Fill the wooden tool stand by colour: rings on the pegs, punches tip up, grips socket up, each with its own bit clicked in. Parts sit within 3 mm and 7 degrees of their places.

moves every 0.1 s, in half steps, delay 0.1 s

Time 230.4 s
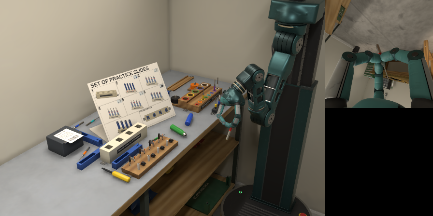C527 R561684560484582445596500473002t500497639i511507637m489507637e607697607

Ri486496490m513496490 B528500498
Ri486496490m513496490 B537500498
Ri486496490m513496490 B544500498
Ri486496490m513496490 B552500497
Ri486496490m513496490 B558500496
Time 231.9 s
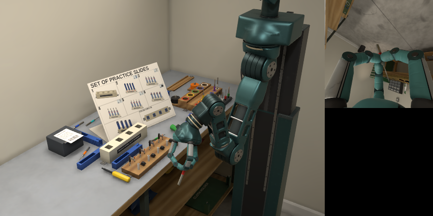C527 R507685489482582446595500470002t500497639i511507637m489507637e558697537

Ri486496490m513496490 B556500497
Ri486496490m513496490 B550500498
Ri486496490m513496490 B542500497
Ri486496490m513496490 B534500497
Ri486496490m513496490 B525500498
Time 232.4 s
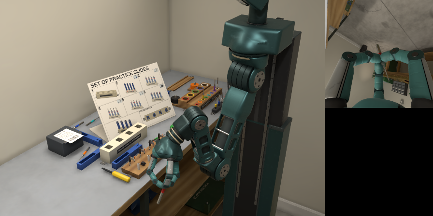C527 R491685468482582446595500469002t500497639i511507637m489507637e541697515

Ri486496490m513496490 B517500499
Ri486496490m513496490
Ri486496490m513496490 B502500496
Ri486496490m513496490 B499500489
Ri486496490m513496490 B500500478
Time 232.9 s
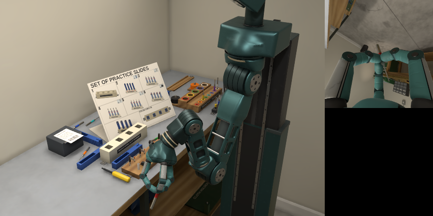C527 R487685465481582446595500468002t500497639i511507637m489507637e536697509

Ri486496490m513496490 B500500467
Ri486496490m513496490 B500500458
R498500501i486496490m513496490 B500500449
Ri486496490m513496490 B500500442
Ri486496490m513496490 B500500434
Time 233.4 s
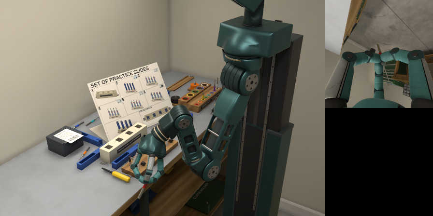C527 R478685476475582449590500457002t500497639i511507637m489507637e532697514

Ri486496490m513496490 B500500428
R498500499i486496490m513496490 B500500422
Ri486496490m513496490 B500500418
R499500502i486496490m513496490 B500500416
Ri486496490m513496490 B500500414
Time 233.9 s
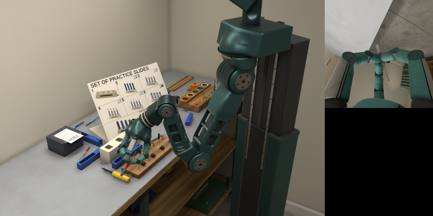C527 R461685507461582458574500433002t500497639i511507637m489507637e524697526

Ri486496490m513496490 B500500414
Ri486496490m513496490 B500500414
Ri486496490m513496490 B500500416
Ri486496490m513496490 B500500418
Ri486496490m513496490 B500500423
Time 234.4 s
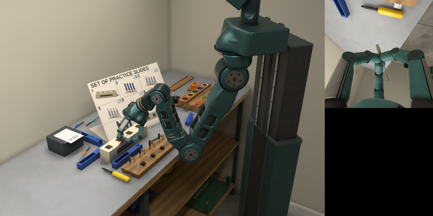C527 R454685543450582471550500414002t500497639i511507637m489507637e520697543

Ri486496490m513496490 B500500430
Ri486496490m513496490 B500500436
Ri486496490m513496490 B500500443
Ri486496490m513496490 B500500450
R499500498i486496490m513496490 B500500459
